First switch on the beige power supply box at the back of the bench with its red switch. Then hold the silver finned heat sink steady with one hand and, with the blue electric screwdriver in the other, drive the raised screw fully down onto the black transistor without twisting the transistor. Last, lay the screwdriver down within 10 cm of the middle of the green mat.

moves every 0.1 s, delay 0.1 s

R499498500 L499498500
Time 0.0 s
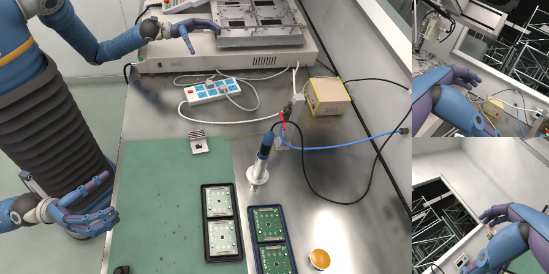C553 R442651325589483543536468413116t515473639i523611642m506611642r489611637e280725333 L499659486572516432431527433116t515527639i523389642m506389642r489389637e356726557

R499496500e502500504 L498495500e499504489
R498490500e504497509 L498489500e497508470
R498482500e505491513 L498482500e495506458
R498475500e506485514 L499476500e497499456
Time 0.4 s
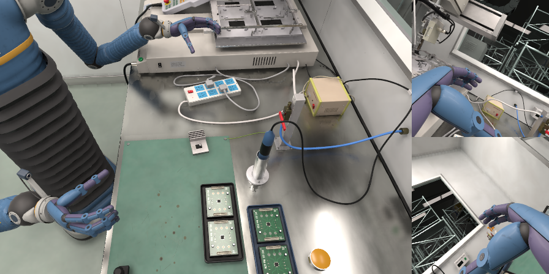C553 R442647325589483543536468413116t515473639i523611642m506611642r489611637e281724335 L499655486572516432431527433116t515527639i523389642m506389642r489389637e356728547

R498471500e506482513 L499472500e500494458
R499472500e506481511 L499471500e502491464
R499475500e504481509 L499474500e500488471
R499478500e502481508 L499478500e497485477
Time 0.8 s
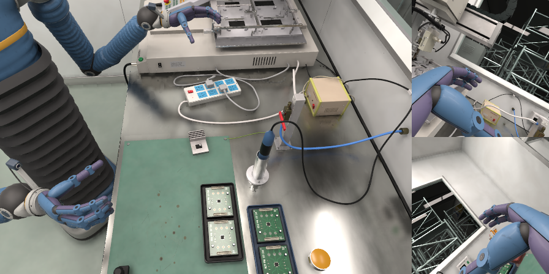C553 R442636325589483543536468413116t515473639i523611642m506611642r489611637e284716340 L499644486572516432431527433116t515527639i523389642m506389642r489389637e357724532

R498478500e502480508 L498478500e497484478
R498478500e501480508 L498477500e498483478
R499479500e501480508 L499477500e498483478
R499478500e502480508 L499477500e498482478
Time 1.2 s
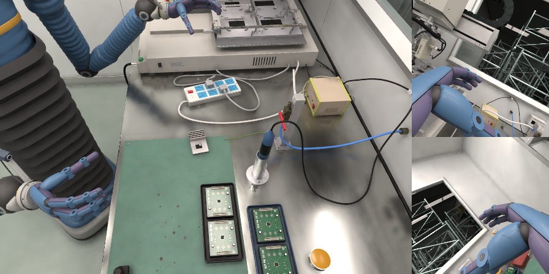C553 R442627325589483543536468413116t515473639i523611642m506611642r489611637e285707343 L499635486572517432431527433116t515527639i523389642m506389642r489389637e357717524

R499477500e503481509 L499477500e498482476
R499479500e502481510 L499479500e497482475
R499485500e500483510 L498485500e493483475
Re500491509 L498492500e495491478
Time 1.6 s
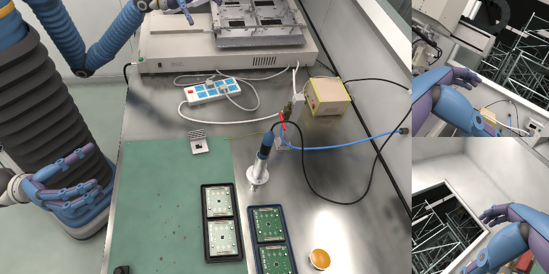C553 R442619325589483543536468413116t515473639i523611642m506611642r489611637e286699347 L499627486572517432431527433116t515527639i523389642m506389642r489389637e356710514

Le498498485
hold
hold
hold
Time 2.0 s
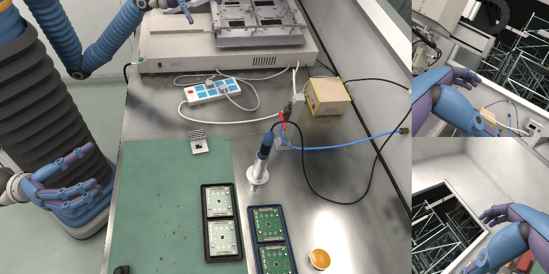C553 R442620325589483543536468412116t515473639i523611642m506611642r489611637e286699348 L499627486572517432431527433116t515527639i523389642m506389642r489389637e355709510

hold
R507498503501498504500t500502501i500497500m500497500r500497500 L503498503502501505500t500498501i500503500m500503500r500503500e513496524
R517500506501496508500t500506502i500494500m500494500r500494500 L508500505505503512500t500495502i500506500m500506500r500506500e528491550
R527503510501495512500t500509502i500491500m500491500r500491500 L515502506508505519500t500492502i500509500m500509500r500509500e548485561
